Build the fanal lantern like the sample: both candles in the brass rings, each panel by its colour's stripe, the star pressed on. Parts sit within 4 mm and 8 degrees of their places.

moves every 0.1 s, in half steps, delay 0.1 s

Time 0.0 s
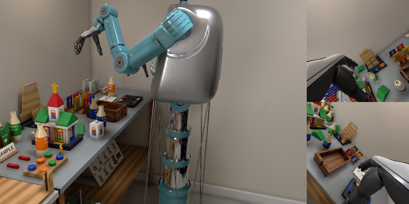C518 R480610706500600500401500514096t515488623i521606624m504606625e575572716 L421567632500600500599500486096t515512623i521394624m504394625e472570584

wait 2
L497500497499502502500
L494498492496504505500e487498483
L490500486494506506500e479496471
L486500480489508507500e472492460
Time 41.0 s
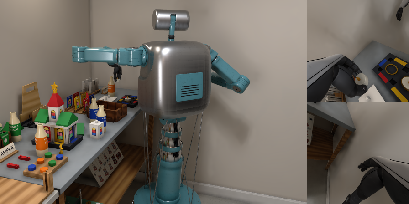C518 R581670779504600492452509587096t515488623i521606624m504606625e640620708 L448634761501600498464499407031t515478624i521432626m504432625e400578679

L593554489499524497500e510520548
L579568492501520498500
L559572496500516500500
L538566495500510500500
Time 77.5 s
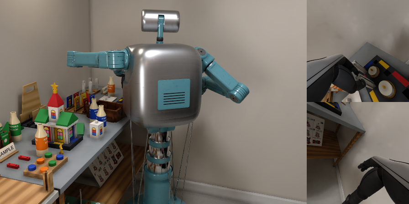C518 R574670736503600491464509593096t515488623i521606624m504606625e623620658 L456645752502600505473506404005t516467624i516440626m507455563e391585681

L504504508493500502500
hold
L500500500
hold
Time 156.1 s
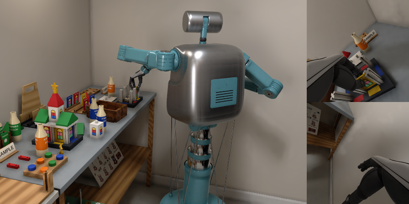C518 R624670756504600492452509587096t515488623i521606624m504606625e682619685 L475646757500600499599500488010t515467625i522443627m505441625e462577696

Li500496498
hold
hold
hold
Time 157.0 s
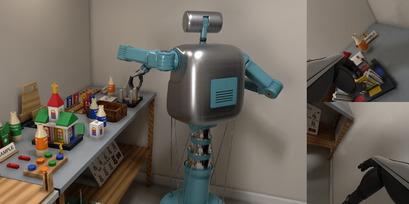C518 R624670756504600492452509587096t515488623i521606624m504606625e682619685 L475643757500600499599500488022t515472624i521434625m505435625e462576696

L464440487500502500500
L436448477500504500500e466466454
L414464467499504502500e458470438
L405480464499506502500
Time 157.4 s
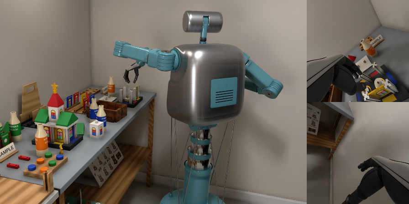C518 R624670756504600492452509587096t515488623i521606624m504606625e682619685 L465632753499600499599501486022t515472624i521434625m505435625e457570690

L402490465500506500500
L402496465502506501500
L403500463501506503500
L403500463501506503500e476500436
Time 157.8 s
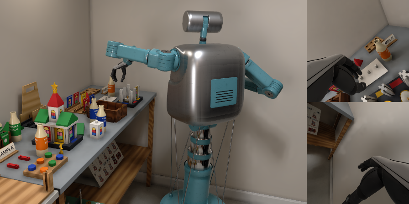C518 R624670756504600492452509587096t515488623i521606624m504606625e682619685 L444630746499600500598501482022t515472624i521434625m505435625e448568675

L402500465501506503500e481498440
L404500466501508503500
L405502464501508503500
L403502463501506503500
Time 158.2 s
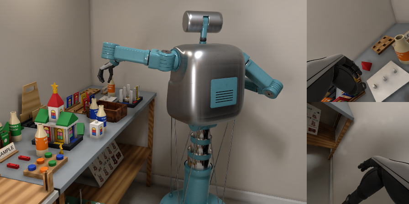C518 R624670756504600492452509587096t515488623i521606624m504606625e682619685 L423630738497600500597503477022t515472624i521434625m505435625e443569662

L402504465501506503500
L402508465501506503500e496506464
L405512464501506503500e497504473
L405514464501504503500
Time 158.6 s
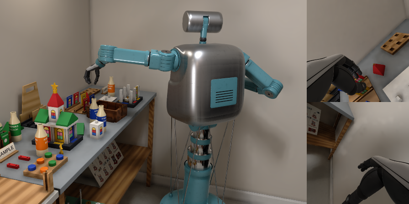C518 R624670756504600492452509587096t515488623i521606624m504606625e682619685 L402631731496600501596504472022t515472624i521434625m505435625e442571653

L412520466502504501500
L425524473
L444526480501502503500
L462528486
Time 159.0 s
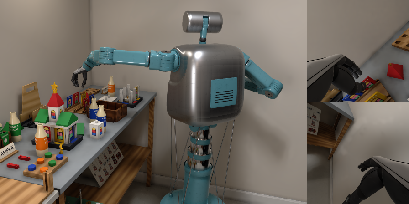C518 R623670756504600492452509587096t515488623i521606624m504606625e682620685 L384637724496600502595505469022t515472624i521434625m505435625e441575651

L479528493
L491522497
L496512501
hold
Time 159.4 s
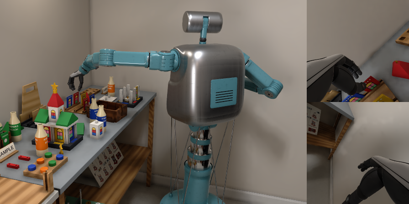C518 R624670756504600492452509587096t515488623i521606624m504606625e682620685 L381641723495600502595505469022t515472624i521434625m505435625e441577652

hold
hold
L501512498
L501524498501500498500
L500532500
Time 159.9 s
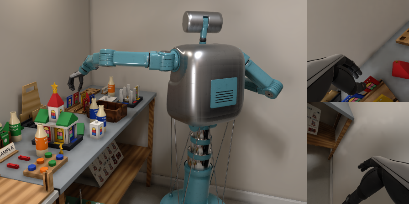C518 R624670756504600492452509587096t515488623i521606624m504606625e682620685 L381643723495600502595505469022t515472624i521434625m505435625e441578652

L500536500
L500530500
L500520500500502500500e501500509
L500508500e500496506
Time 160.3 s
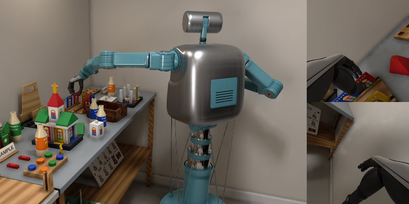C518 R624670756504600492452509587096t515488623i521606624m504606625e682620685 L381649723496600502595505469022t515472624i521434625m505435625e442580654

L500502500500500500500
hold
hold
Lt500498500i500502500m499503500
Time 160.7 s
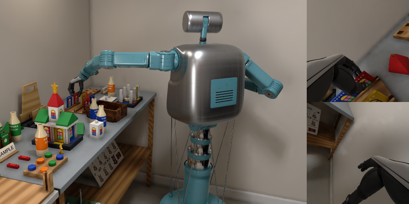C518 R624670756504600492452509587096t515488623i521606624m504606625e682619685 L381650723496600502595505469022t515472624i521434625m505435625e442580654

Lt500495500i500504500m499505500
Li500504500
Lt500496500i500504500m500505500
Lt500496500i500504500m500505500
Li500504500m500505500
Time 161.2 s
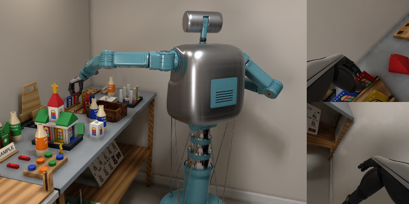C518 R624670756504600492452509587096t515488623i521606624m504606625e682619685 L381650723496600502595505469012t515467624i521439625m504440625e442580654

Lt500496500i500505500m500505500
Lt500496500i500505500m500505500
Lt500496500i500505500m500505500
Lt500498500i500505500m500502500
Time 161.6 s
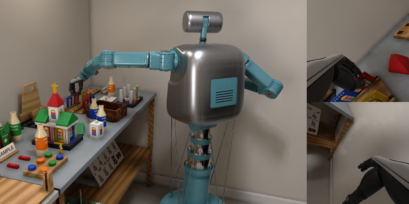C518 R624670756504600492452509587096t515488623i521606624m504606625e682619685 L381650723496600502595505469004t515463624i521444625m504446626e442580654

Li500501499
L500500500t500494498i499502498m501502498
Lt501490497i499504498m501504498
Lt501489496i499505498
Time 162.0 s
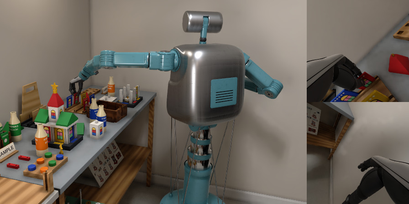C518 R624670756504600492452509587096t515488623i521606624m504606625e682619685 L381650723496600502595505469001t515462624i521446625m504447626e442580654

Lm500505498
L500494500i500506498
L500488500
L502478501
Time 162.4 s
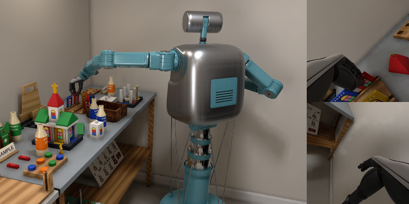C518 R624670756504600492452509587096t515488623i521606624m504606625e682619685 L380649723496600502595505469000t515461624i521447625m504447626e442579654

L503472499
L502472501
L500478500
L500488500
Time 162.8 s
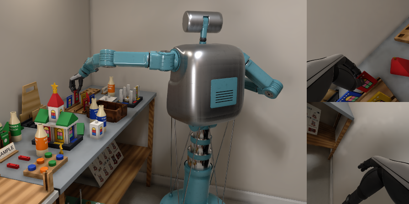C518 R624670756504600492452509587096t515488623i521606624m504606625e682619685 L381644723496600502595505469000t515461624i521447625m504447626e442577652

hold
hold
hold
L502488501
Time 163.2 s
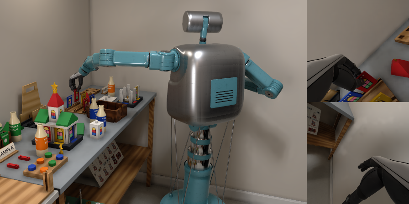C518 R624670756504600492452509587096t515488623i521606624m504606625e682619685 L381643723496600502595505469000t515461624i521447625m504447626e441577652

L504470501
L513444507
L527428514
L551424525503500499500
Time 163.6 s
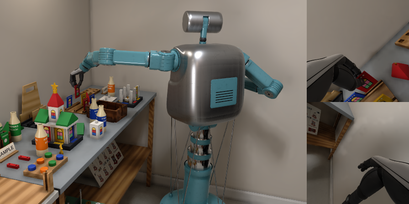C518 R623670756504600492452509587096t515488623i521606624m504606625e682619685 L383635723496600502595505469000t515461624i521447625m504447626e441575651

L569432533e501466496
L583446540503500499500
L592462546503500499500
L596476547503500499500
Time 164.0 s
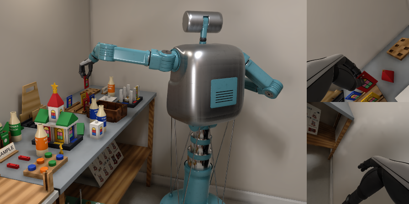C518 R624670756504600492452509587096t515488623i521606624m504606625e682619685 L398621731496600504595505469000t515461624i521447625m504447626e442568649

L598484548503502497500
L598492548505502498500
L599498548e508486543
L599502548503500499500e511484551
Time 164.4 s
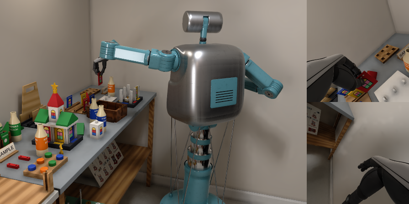C518 R624670756504600492452509587096t515488623i521606624m504606625e682619685 L419618741497600507595505468000t515461624i521447625m504447626e442567655

L599500550503500499500e514490556
L599502548505500498500e516494557
L598504548e520496562
L589506543e523498561
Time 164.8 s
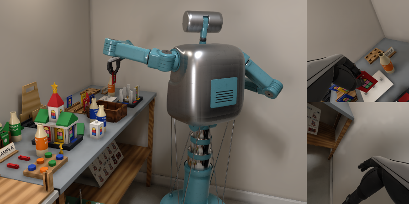C518 R624670756504600492452509587096t515488623i521606624m504606625e682619685 L440619751497599510595506469000t515461624i521447625m504447626e445564666

L578508538501500498500e524500557
L561510530e522498546
L545510523
L527510514
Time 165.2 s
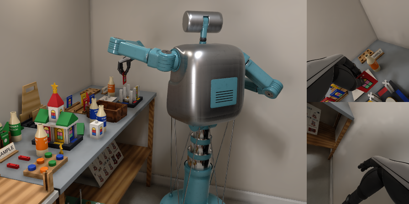C518 R624670756504600492452509587096t515488623i521606624m504606625e682619685 L457621759498599511595505469000t515461624i521447625m504447626e451564680

L514510507
L506506502
L502502501
hold
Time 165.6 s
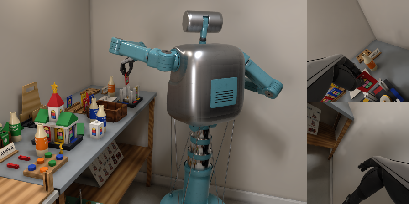C518 R624670756504600492452509587096t515488623i521606624m504606625e682619685 L459622760498599511595505469000t515461624i521447625m504447626e452565682

hold
L500502500502502501500
L500504500501502503500
L500506500
L500508500501500503500
L500508500
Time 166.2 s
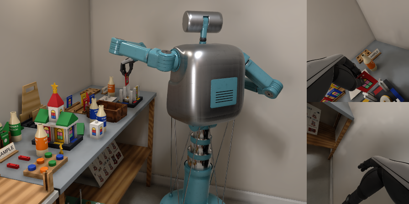C518 R624670756504600492452509587096t515488623i521606624m504606625e682619685 L459623760497599511594506468000t515461624i521447625m504447626e452565682

L500508500
L499506497i500505498m500505497
L499504496
L499504497497500501500
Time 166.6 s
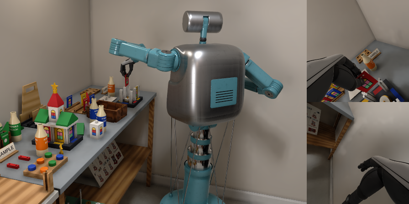C518 R624670756504600492452509587096t515488623i521606624m504606625e682619685 L459624760496599512594507468000t515461624i521447625m504448625e452566681

L501506503493500502500
L504508508490500503500
L503508510489500502500
L503506510490500503500
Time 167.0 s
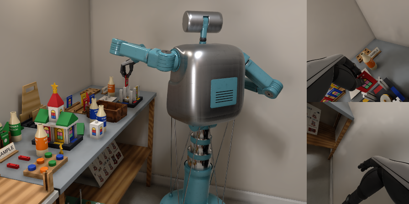C518 R624670756504600492452509587096t515488623i521606624m504606625e682619685 L459626761495600507594507468000t516462624i522447625m503448625e454566685

hold
L501502503
hold
hold
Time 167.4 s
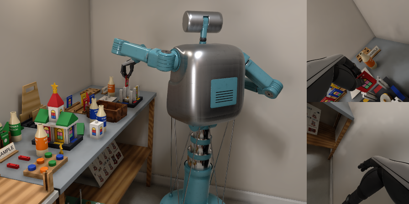C518 R624670756504600492452509587096t515488623i521606624m504606625e682619685 L459627762494600504594507467000t516462624i522447625m503448625e455566686

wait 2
L498508499
L498518499
L498528499501502498500
L500536500
